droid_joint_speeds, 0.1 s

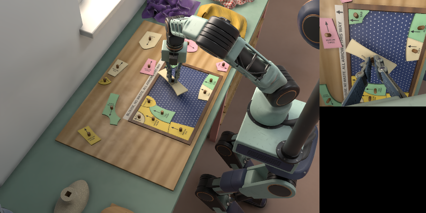R joints -45 41 -67 121 49 52 21, 431 -63 73, 0 0 -100, -95 -31 0, 11. Torso joints 268. Base. Camera 62 887 1220, 25 -55 -80, -91 -42 0

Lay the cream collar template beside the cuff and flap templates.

[0.29, -0.48, 0.27, 0.30, -0.36, -0.39, -2.15, 1.00, -0.003, 0.000, 0.000, 0.00]
